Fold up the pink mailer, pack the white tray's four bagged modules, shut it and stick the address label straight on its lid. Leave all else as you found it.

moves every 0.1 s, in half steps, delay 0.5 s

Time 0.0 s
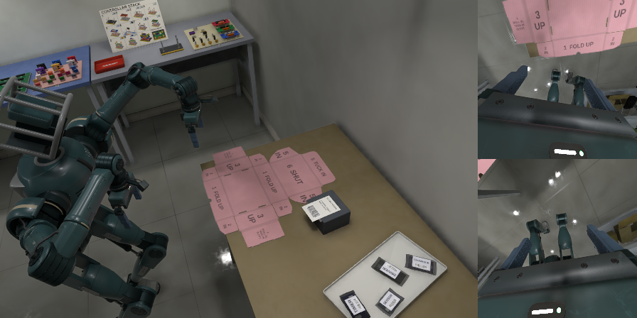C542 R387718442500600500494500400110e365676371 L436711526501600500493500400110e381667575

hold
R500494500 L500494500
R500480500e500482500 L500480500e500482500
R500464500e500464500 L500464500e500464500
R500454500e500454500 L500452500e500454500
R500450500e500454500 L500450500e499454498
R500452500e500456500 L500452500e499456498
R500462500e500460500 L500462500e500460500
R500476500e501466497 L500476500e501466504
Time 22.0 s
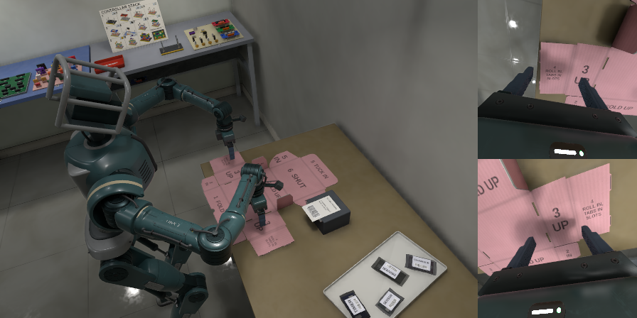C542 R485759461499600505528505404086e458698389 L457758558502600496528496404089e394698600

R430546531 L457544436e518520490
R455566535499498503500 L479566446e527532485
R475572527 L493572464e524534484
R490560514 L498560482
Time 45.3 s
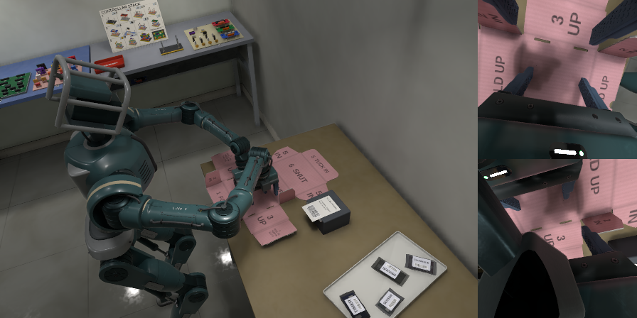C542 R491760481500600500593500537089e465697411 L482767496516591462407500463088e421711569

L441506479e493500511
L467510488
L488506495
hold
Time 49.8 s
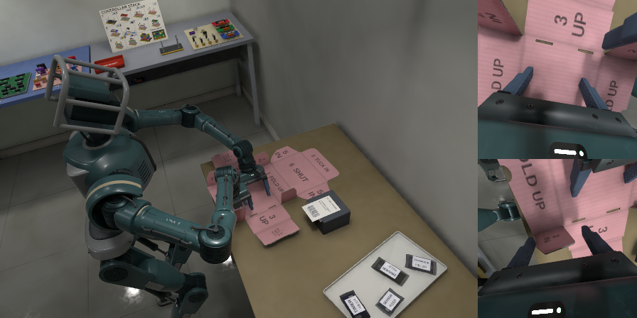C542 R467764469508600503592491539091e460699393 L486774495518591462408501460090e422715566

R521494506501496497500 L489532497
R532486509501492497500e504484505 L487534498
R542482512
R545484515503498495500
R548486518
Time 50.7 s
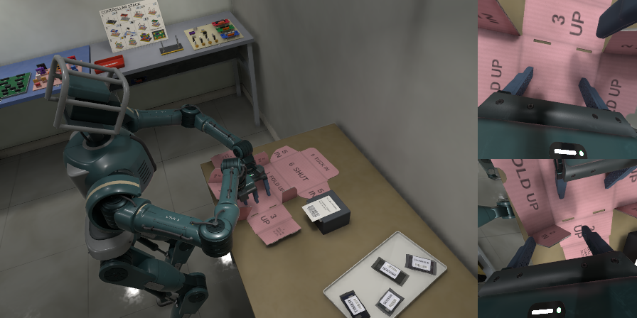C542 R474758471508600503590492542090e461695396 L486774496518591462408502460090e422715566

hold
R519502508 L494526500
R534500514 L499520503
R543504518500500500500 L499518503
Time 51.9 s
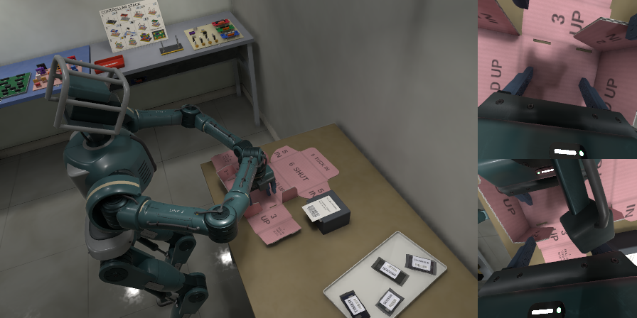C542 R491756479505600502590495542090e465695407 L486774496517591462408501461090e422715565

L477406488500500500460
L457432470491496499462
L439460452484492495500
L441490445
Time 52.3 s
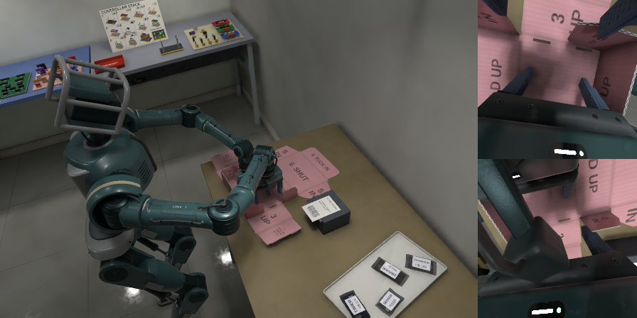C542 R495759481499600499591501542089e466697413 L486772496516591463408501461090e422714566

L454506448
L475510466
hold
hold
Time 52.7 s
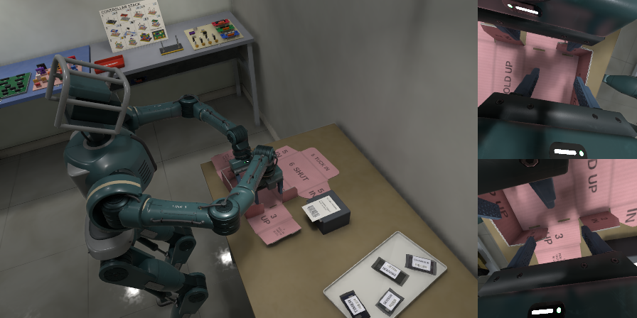C542 R496759481499600500591501542089e466696413 L479752491519589459409500459059e421706572

hold
L497544497
L494582494
L494578495e492532496
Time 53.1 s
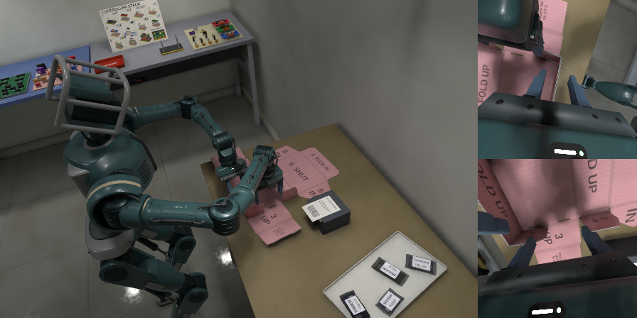C542 R496759481499600500591501542089e466696413 L471752482521588457410500457044e422707570

L497548499499500498500
L500524500
hold
hold
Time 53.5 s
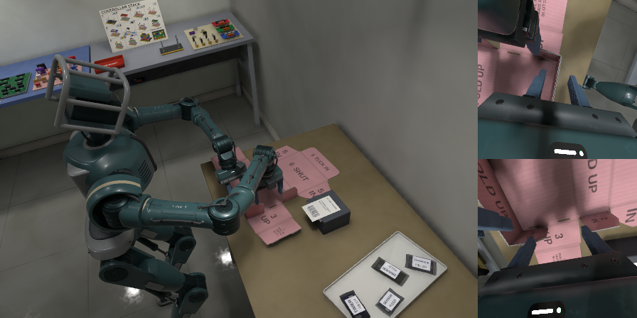C542 R496759481499600499591501543089e466696413 L470761482520588457409500457044e421712569

L500500500500500500460
L500500500500500500460
L500500500500500500460
L500500500500500500467
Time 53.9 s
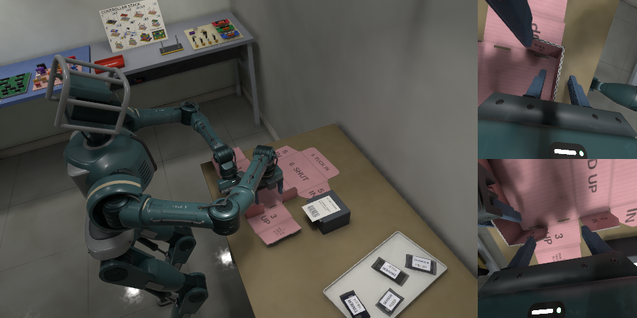C542 R496759481499600499591501543089e466696413 L470768482521587456409501458044e421714569

hold
hold
hold
hold
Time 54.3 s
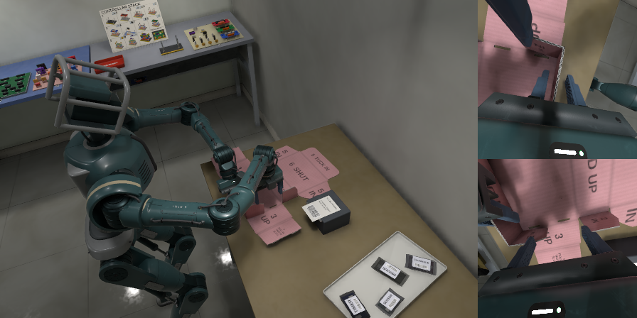C542 R496759481499600499591501543089e466696413 L470767481521587456409501458029e421714569

L499502498
L499508498
R502502499 L499514498
R505480503
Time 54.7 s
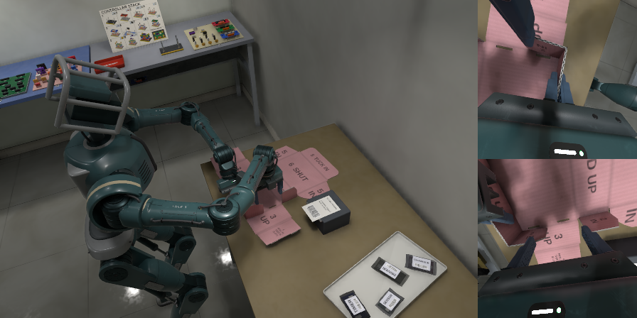C542 R495759481499600499590501543090e466696413 L470767482521587456410501457003e421714569

R514456506
R537460518499500503500e505474534
R561482527497500505500
R571494532497500505500
R571498532497500505500
R561514527497500505500
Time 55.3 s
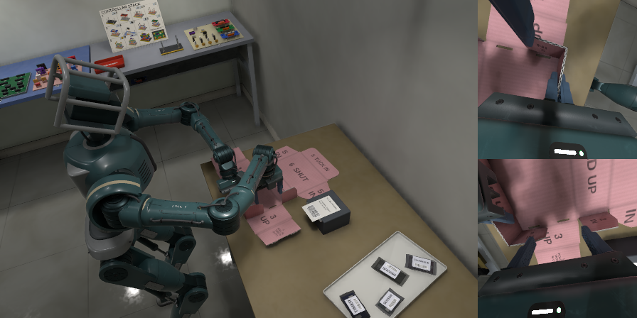C542 R496757481500600499590501543089e466696413 L470767482522587457410501457002e421714569

R543546518495500506500
R524566509497500505500
R509566503497500505500
R502548499
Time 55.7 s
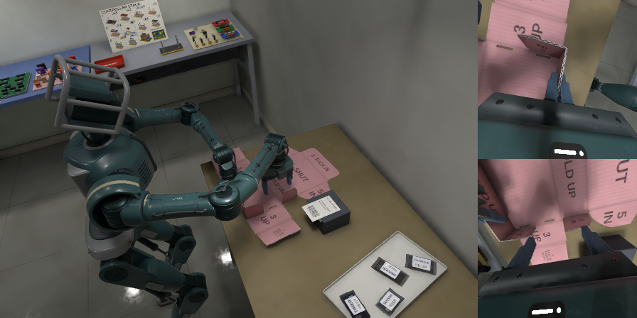C542 R507751486497600498590504542089e467693425 L470767481522587457410501457002e421714569

R500524500
hold
hold
hold
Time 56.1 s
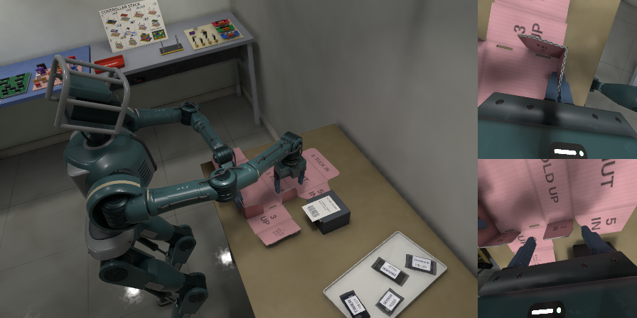C542 R516759491492600496590509542089e464697445 L470767481522587457410501457002e421714569

hold
hold
R500502500
hold
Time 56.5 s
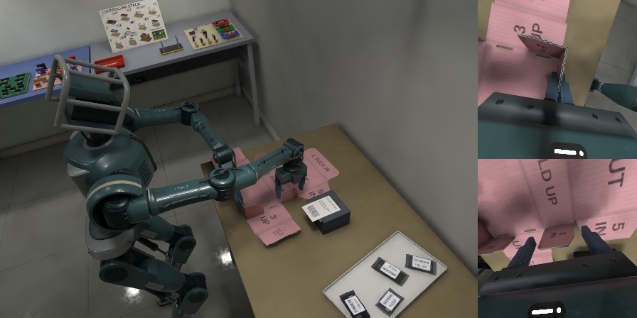C542 R516765491491599495590510542089e462701448 L470767481522587457410501457002e421714569

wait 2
R496502493
R488500487
R481492485
R477484486
R473478488e512480452
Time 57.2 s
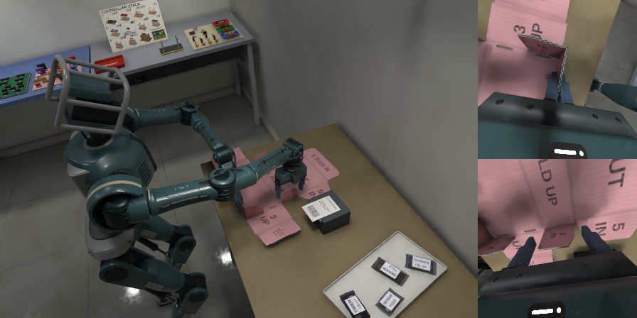C542 R516765491491599495590510542089e462701448 L470767481522587457410501457002e421714569

R469476487499502503496
R466476486
R468482485
R477492488
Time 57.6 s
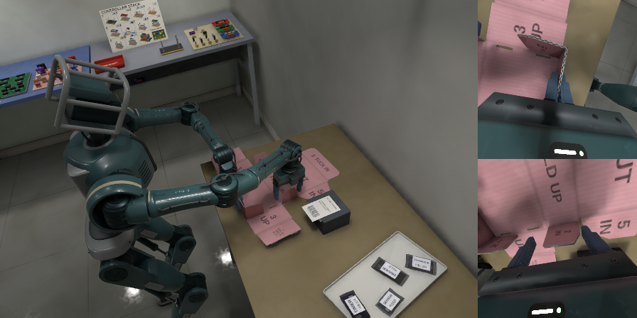C542 R513764488491599495590510542090e464700440 L470767481522587457410501457002e421714569

L506516505
hold
hold
hold
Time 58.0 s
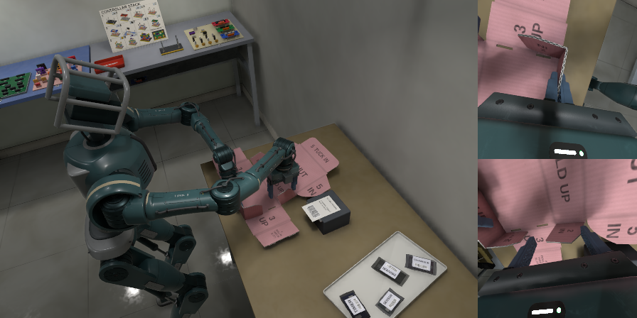C542 R507758485492600496591509541087e466696428 L469767481520587456409500459002e421714569

hold
R485506492499502504495
R474504485499504504490
R466504479
R462506481497502505496
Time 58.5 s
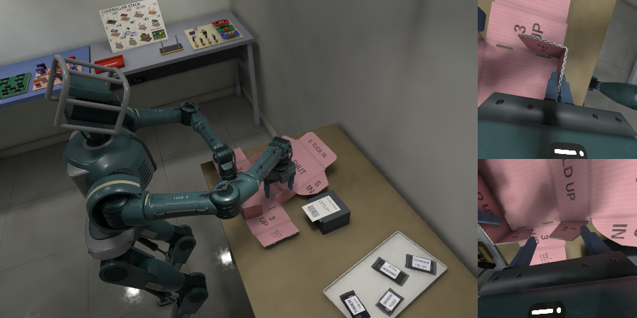C542 R506757485492600496591509541087e467695426 L469767481520587456409500459002e421714569

R461508483
R463510482498500507497
R463514482499498504500
R464518484500500500496
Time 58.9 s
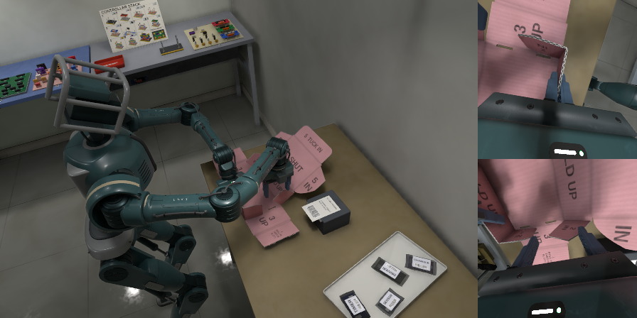C542 R503755483493600497591508540077e467695423 L469767481520587456409500459002e421714569

R465522484502500493500
R468524485505500488495
R478524490e494504475
R490522495e498504492
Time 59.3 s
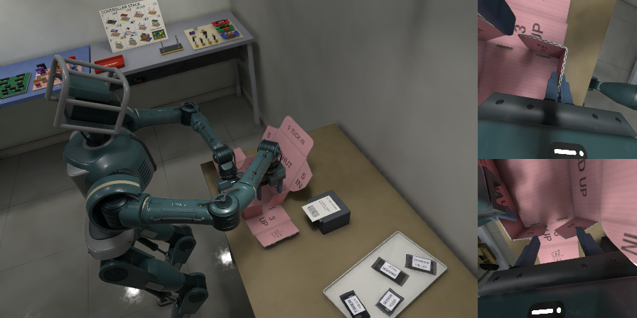C542 R495755479493600497591507540071e466695414 L469767481520587456409500459002e421714569

Re500500500
R499514498499500503500
hold
hold
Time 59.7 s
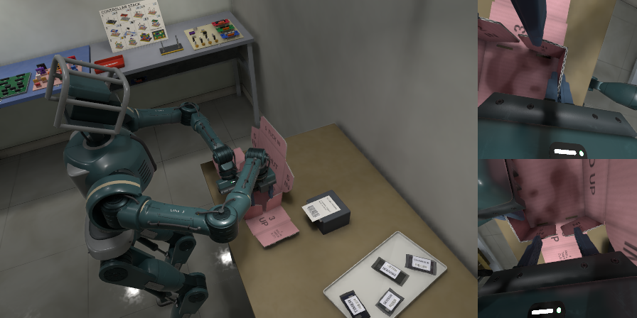C542 R488758476501600500592499540063e464696406 L470767481521587456409501459002e421714569

L504516505501498502527
hold
hold
hold
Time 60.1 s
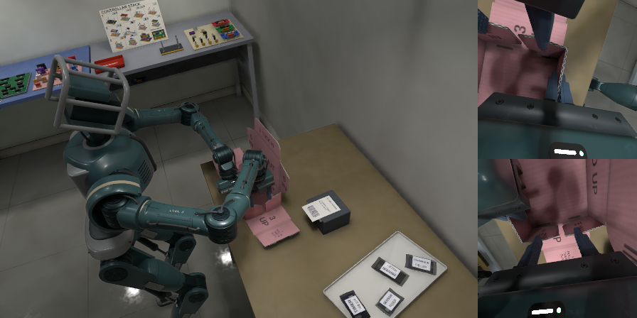C542 R488758476501600500592499540062e464695406 L470767481521587456409501458002e421714569

hold
hold
L501494502
L493466517
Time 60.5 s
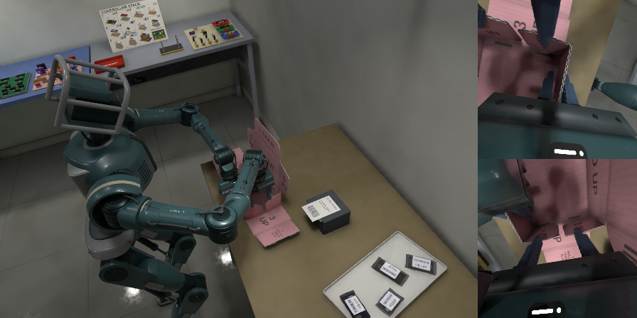C542 R488758476501600500592499540063e464695405 L470769482520588456409500458025e420715569

L486438534498498501470
L487432546496486508500
L492438553494474514500
L493450563493468517500
R502514499 L491462572493468517500
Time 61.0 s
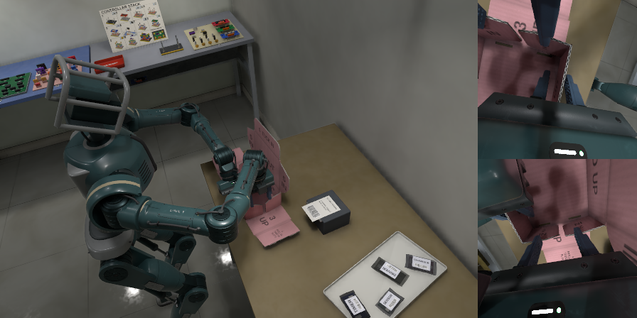C542 R488758476501600500592499540063e464695406 L470769482521588456409500458029e420715569

R502516499 L491478578493468519500
R502520499 L493492582493468519500e450490554
L491500585492466519500e447492551
L491502585491466518500e444496547
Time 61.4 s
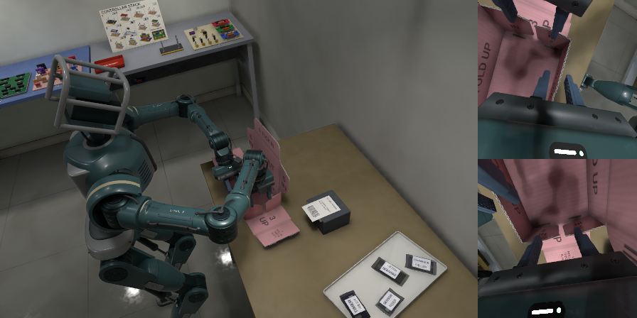C542 R488758476501600500592499540063e464695406 L467755491521587456414495449027e417709578

L494504586493468517500e443498544
L494504586493468519500e443496539
L494504586492466519500e446494534
L493506584491466518500
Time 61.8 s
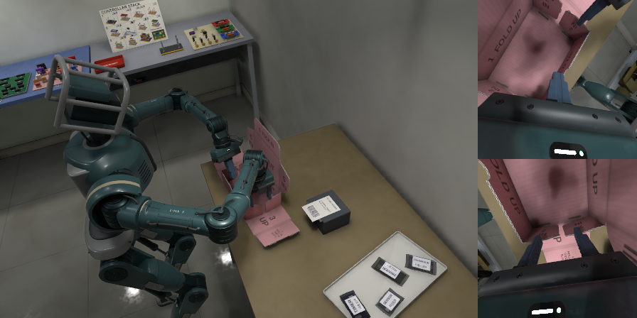C542 R488758476501600500592499540062e464695406 L465749508521587456431481430000e407706589

L491504585493468517500
L491504585493468519500
L489508583493468519500
L484514581493466517500
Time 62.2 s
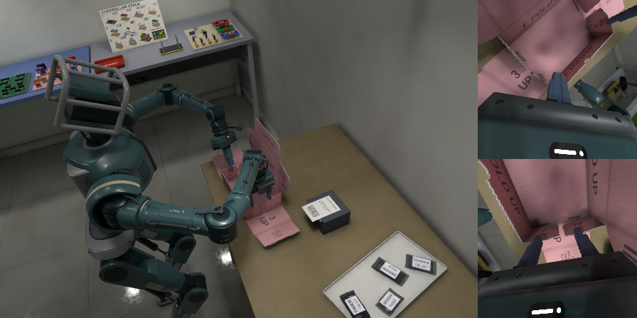C542 R488758476501600500592499540062e464695406 L462749529520587455457467416000e392705600

L477520579493466517500
L474526576491468518500
L474536571491468518500
L474546563493468519500e463496508
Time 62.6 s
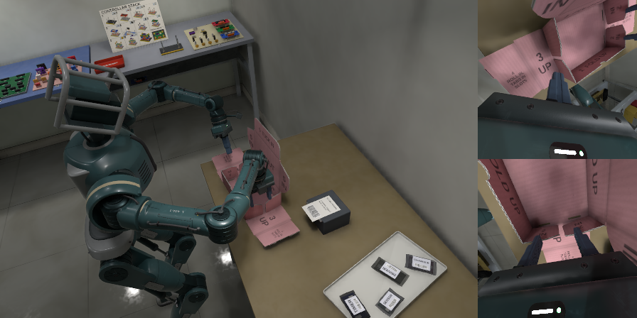C542 R488758476501600500592499540062e464696406 L460750545520587455480459411000e384704605

L482556542495470516500e476502503
L490556522494474513500e492506501
L496538508497486509500e497508499
hold
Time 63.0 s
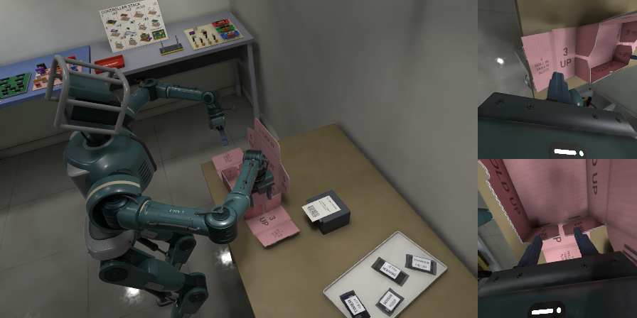C542 R488758476501600500592499540062e464696406 L454754562520587454508452413000e372704608

hold
L500502500500500500500
hold
L503506501
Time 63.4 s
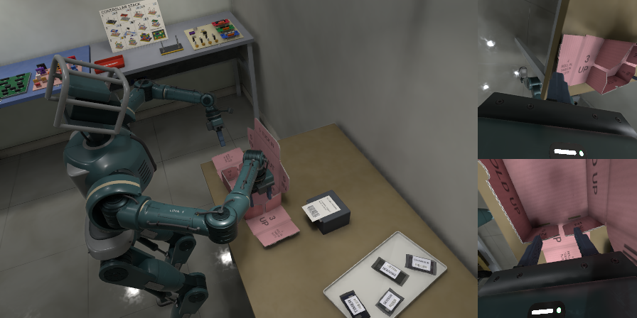C542 R488758476501600500592499540062e464695406 L450765572520586454532450420000e367704609

L502530499
L503554495
L507542483500498500500
L512512473
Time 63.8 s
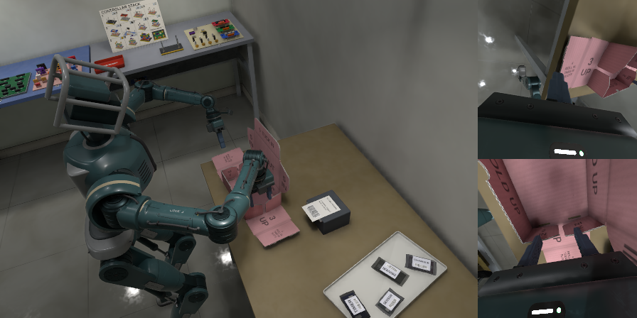C542 R488758476501600500592499540062e464695406 L449766572520587454534450421000e367705609

L513476475
L510452484500500500514
L510442484
L510446484
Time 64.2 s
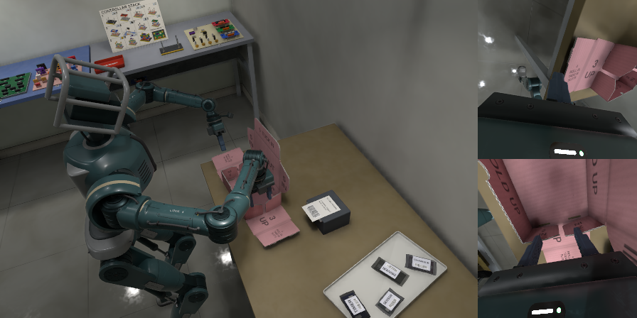C542 R488758476501600500592499540062e464695406 L450774571520587454534450421000e368708608

L506464487
hold
hold
hold
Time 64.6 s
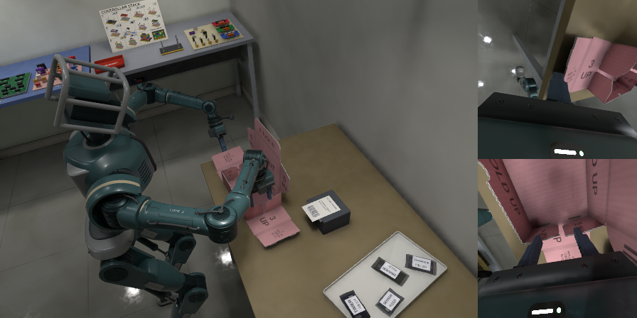C542 R488758476501600500592499539062e464695406 L451769567521587454535450421001e369707608

hold
hold
hold
hold
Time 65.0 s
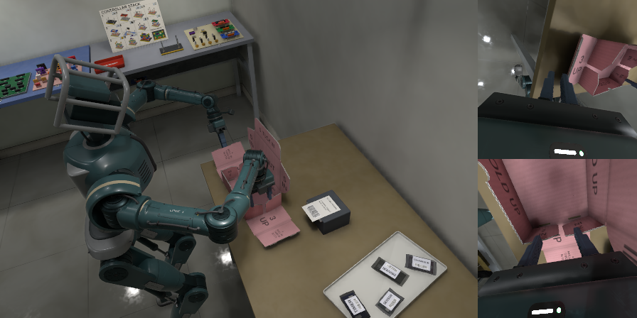C542 R488758476501600500592499539062e464695406 L452761565521586454535450421014e370705608

L504502499
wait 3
L513512481493500498503
L521520462488500495514
L520512458488500495500e517510495
L516496465495500497518
L514478470512500505500
L512462471527500512520
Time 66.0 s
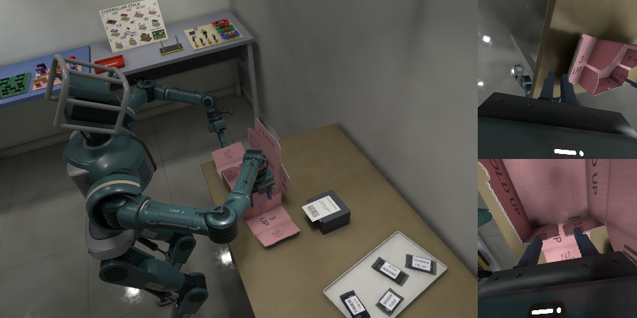C542 R488758476501600500592499539062e464695406 L452761565521586454535450421014e370705608

L514452470534500514500
L517450467536502516519
L519452460536502516500
L518458458534500514500
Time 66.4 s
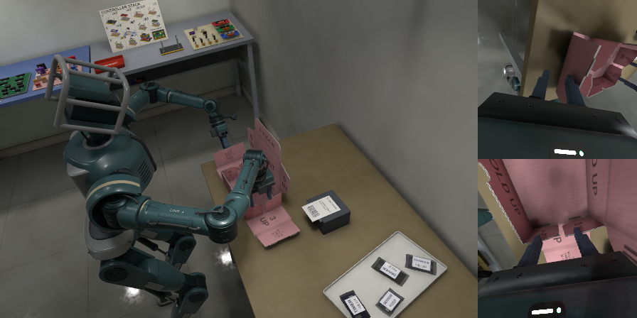C542 R488758476501600500592499539062e464695406 L456763558523582448533443424036e373707607

L512474473522500510500
L506492492509500503500
L503500501
hold
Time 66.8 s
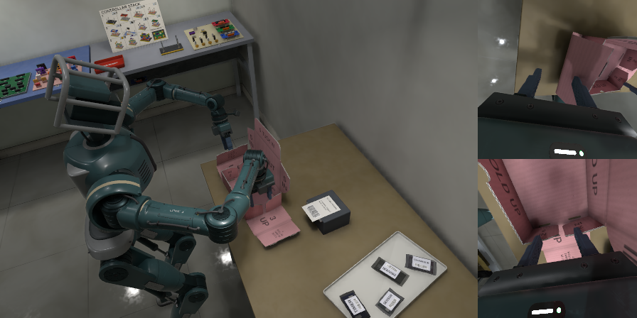C542 R488758476501600500592499539062e464695406 L460752550513595470538468413069e391700602

L504500499500500500514
L510496486508500504500
L521490466522500510517
R499520498 L525494454530498503500
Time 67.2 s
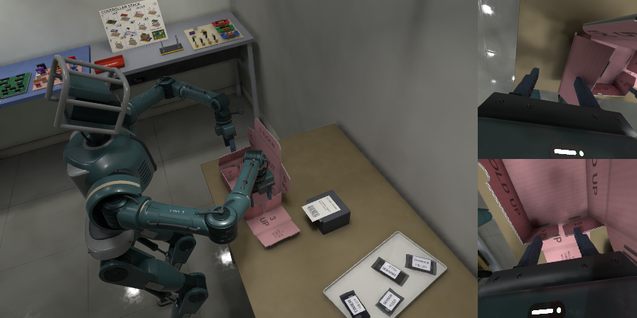C542 R488758476501600500592499540062e464695406 L461747545508598483540481410070e398697598

L526506458530498488500e551478456
L527522466526500475500
L528536470521500466492
L526546471516500465500
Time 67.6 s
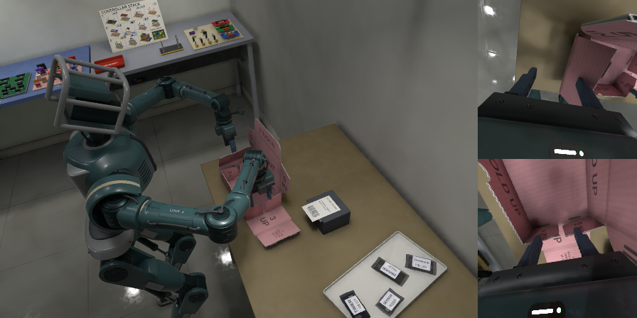C542 R488758477501600500592499539062e464695406 L463747544506599487540486410086e404696594

L523548474514500466482
L523548480514500466500
L520546485514500466482
L512542492513500475500
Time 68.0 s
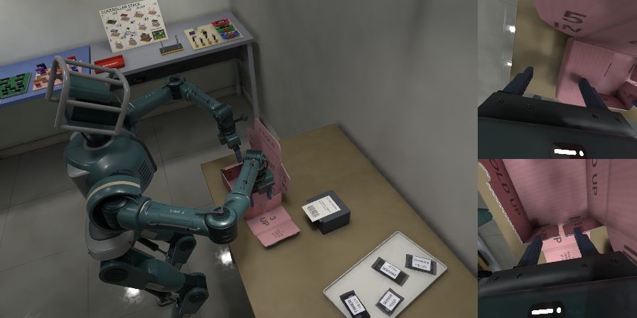C542 R488758476501600500592499540062e465696406 L467748535514599506541500409090e411693588

L503536503507500489484
L499530511506500500500
L497524516510500505486
L495518518515500508500
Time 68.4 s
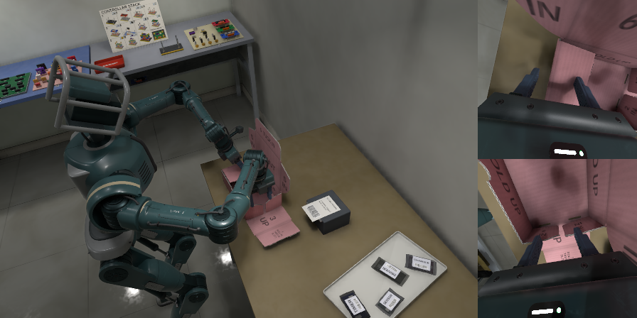C542 R488758476501600500592499540062e464696406 L473758529541589519541500409064e415699583

L493514519517500507489
L492514521515500508500
L493516523513500508490
L494518521503498503490e495496506
